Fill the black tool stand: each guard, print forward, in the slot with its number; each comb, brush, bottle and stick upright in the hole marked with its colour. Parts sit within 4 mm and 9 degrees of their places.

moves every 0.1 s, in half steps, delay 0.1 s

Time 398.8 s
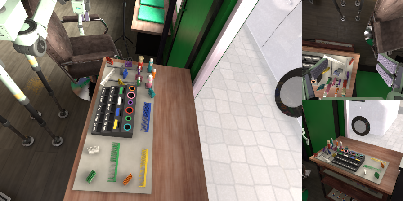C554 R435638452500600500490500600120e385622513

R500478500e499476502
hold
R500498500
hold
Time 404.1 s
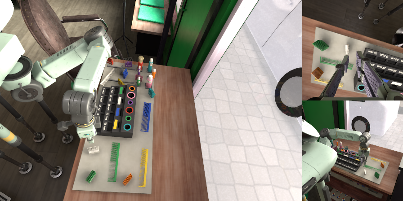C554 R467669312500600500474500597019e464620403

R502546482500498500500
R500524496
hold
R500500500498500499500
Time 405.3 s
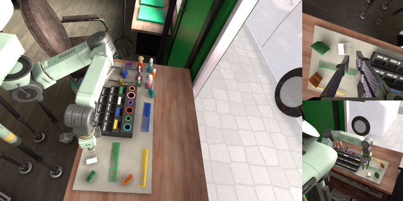C554 R467677309500600500472500596019e468622399

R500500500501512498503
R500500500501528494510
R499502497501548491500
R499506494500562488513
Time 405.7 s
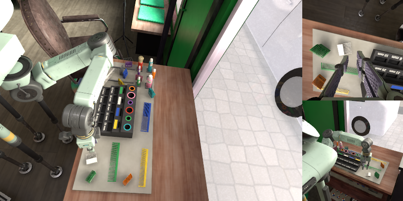C554 R467677309503600500486500599027e468623399

R496508495499570487500
R494508494497574486512
R496508495494574487500
R497508493494574487513
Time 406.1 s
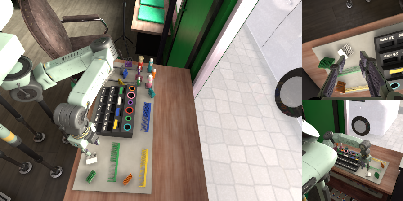C554 R466678307511599495537500593043e470629399

R495508492491576487500
R494508494490574489511
R494508494489572491500
R494510494490566494505
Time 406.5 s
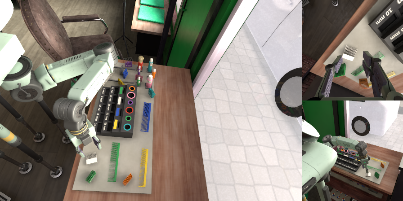C554 R465680306514597481581500559058e470639404

R496512495490548496500
R499510494494530499500
R500506496498514499500
hold
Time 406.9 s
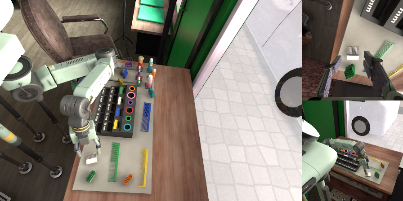C554 R464682305509596472595500531061e470649408

R500502500500500500500
hold
R500500500500500500497
R500506500
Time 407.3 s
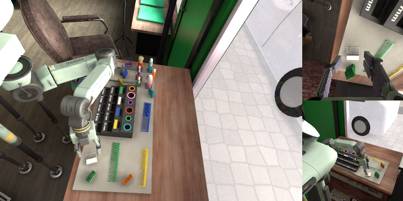C554 R464683305509596472595500531061e470649408

R501512498498502499492
R503520495
R504526493500502500497
R503526492
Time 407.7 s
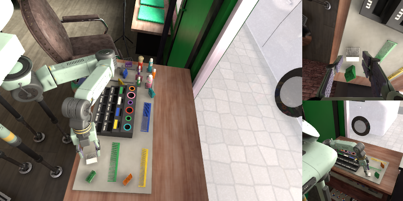C554 R465686304509595472596500530052e470651408

R503522492
R501518494
R500518496
R499512497
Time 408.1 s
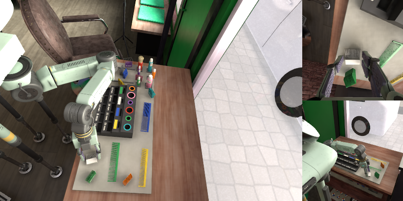C554 R465690303509596472596500529051e471653407

hold
hold
R501500498
R502502497
hold
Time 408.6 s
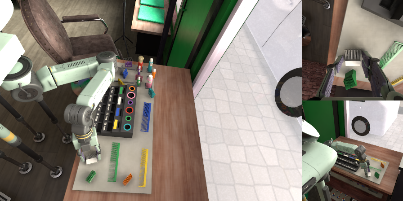C554 R465692302509596472596500529051e471654407

hold
hold
R500502500
hold
R501502498
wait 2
R500500500497500501485
hold
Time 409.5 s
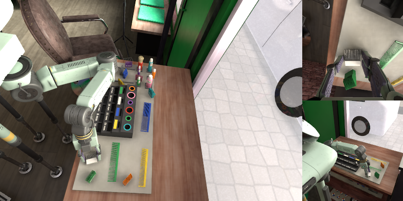C554 R466692302509596472596500529051e471654406

hold
hold
hold
hold
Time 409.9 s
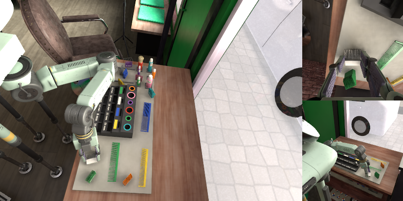C554 R466692302509595471596500529043e471655407

R500502500500500500493
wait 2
R500486500503498502500
R502472501510490504500
R508474503527474510500
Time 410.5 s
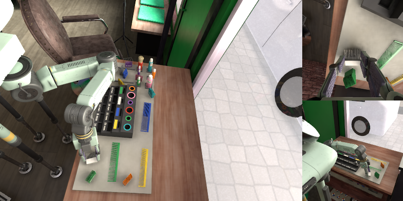C554 R466690302508596473595500531042e471654407

R514484504540460518500
R514490504548452525500
R513492506549448531500e511420419
R514492504546446536500e505434428
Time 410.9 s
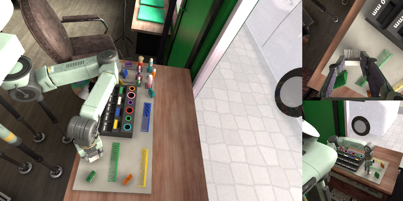C554 R468686303496600503582501558042e476640393

R514492504539448539500e508474439
R512496503534448543500e509498451
R512498503532448546500e506496461
R513496501527448550500e508514472
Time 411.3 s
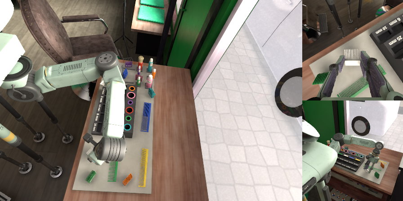C554 R471685304461589523552501585042e477632379

R514496500521448553500e512540489
R513500499515448555500e512560507
R513502499512446557500e510564518
R513500499505450555500
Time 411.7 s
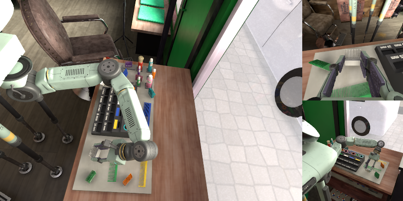C554 R474684304423562512515501599042e479639376

R513500499500452552500
R510502499497464538500
R507504500498476525500
R504504498499488513500
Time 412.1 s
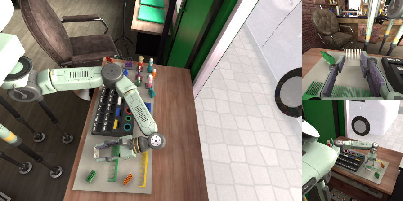C554 R476685303407534485485500599042e480652384

hold
hold
hold
R497502501
R497506501
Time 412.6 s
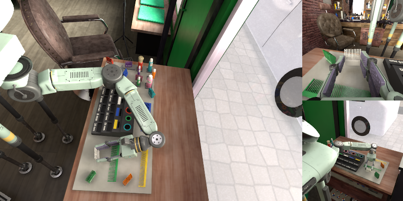C554 R477685303406530482481500598042e479655385

R500510500
R500512500
R500512500
R500510500
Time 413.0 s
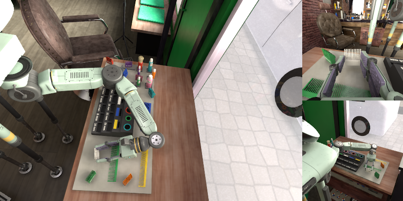C554 R476687303406530482481500598042e479656385

R500510500
R500512500e501498498
R500512500
R500508500
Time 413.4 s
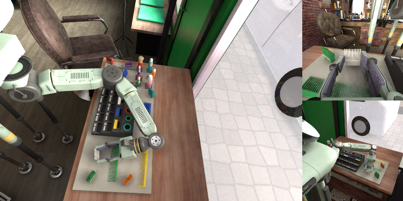C554 R476689303406530482481500598042e479657385

R500506500
R500504500
R500504500
hold
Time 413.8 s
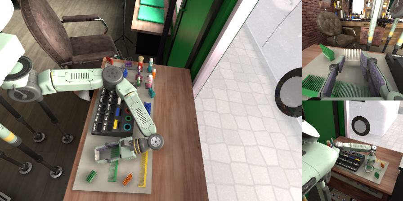C554 R476691303406530482481500598042e479657385

R500500500
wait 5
R500500500500500500510
hold
hold
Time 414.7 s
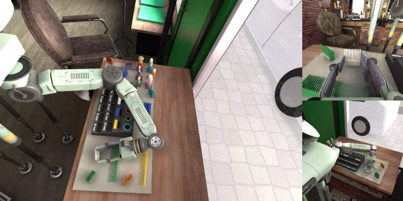C554 R476691303406530482481500598043e479657385

hold
hold
hold
R515486502
R528470504500496496496
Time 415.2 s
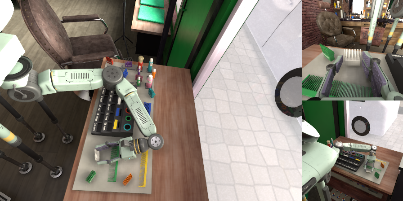C554 R476691303406530482481500598053e479657385

R532452499504482482500
R523442493509464468491
R507442488515450457500e460392583
R497454486520444456495e442374584
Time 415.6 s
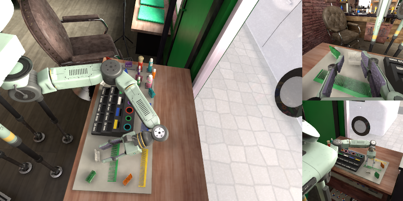C554 R482682303414542471468500595044e478648390

R489466488527440458500e432380578
R485476493532438461494e433412569
R484484499534438465500e441444560
R482492503536438468494e451454540
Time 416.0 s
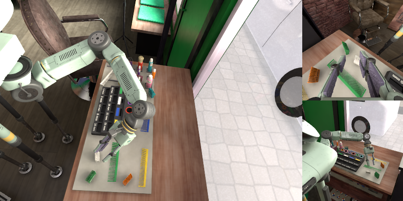C554 R480674300448572453432499573036e465625406

R481498504538438474500e462452516
R482502505541438481493e476452492
R482508505545438485500e496458469
R481512504545438488494e514468447
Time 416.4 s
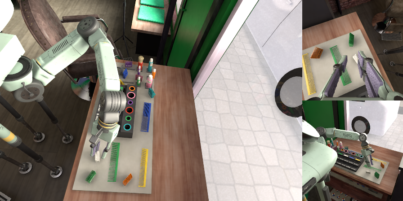C554 R476673301485591462407500536027e456614410

R482516503546440494500e528482433
R483516504543446499500e536496428
R489518503532460501500e536510442
R490520501519472503500e529518461
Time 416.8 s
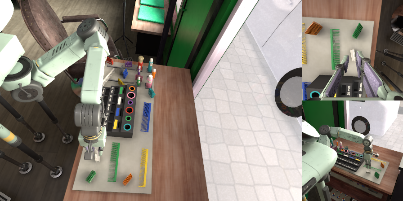C554 R473676302501600491400500494021e461610398

R494514501509486501500e516514482
R497504501503496499497
hold
R500500500
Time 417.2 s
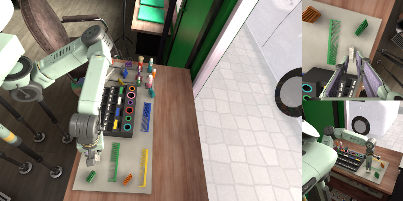C554 R471679302501600500402501481020e465613393

hold
hold
hold
R499518502e513526501
R501536503501500503500e527552503
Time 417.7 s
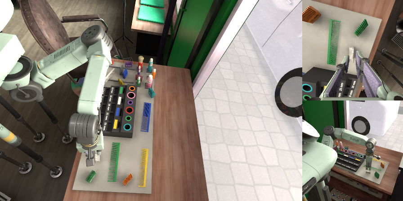C554 R471679302501600500402501481018e465613393

R501544503e529562502
R500538500500500500500e525558502
R498522499e515536498
R498508499
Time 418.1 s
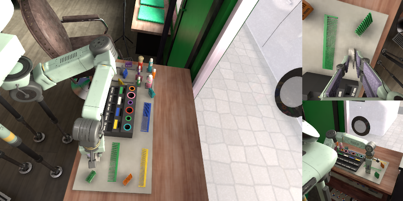C554 R471687303500600500402500481018e471624393

hold
R500500500500500500489
hold
hold
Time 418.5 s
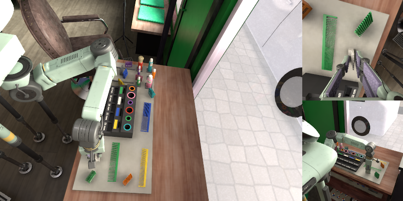C554 R471688303500600500402500481015e471626393

hold
hold
hold
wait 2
R501480503
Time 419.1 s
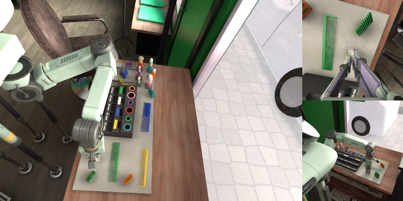C554 R471688303500600500402500481006e471626393

R500460507
R500444531500502500500
R499444558500504500500
R501452585500506500500
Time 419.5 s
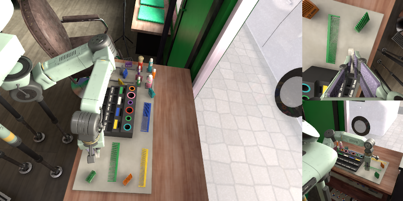C554 R471679307500600500402500482006e469623396

R499466599500508500500
R500480606502508501500
R500490609502508501500
R499494608502508501500
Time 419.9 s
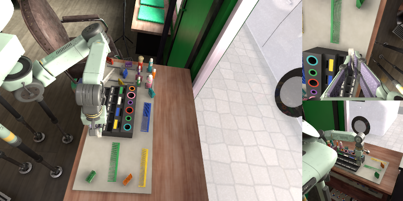C554 R471672328500600500401500488006e459624414

R498496612502508501500
R498500612502508501500e411514581
R500502609502508501500e404506574
R499502610502508501500e393496565
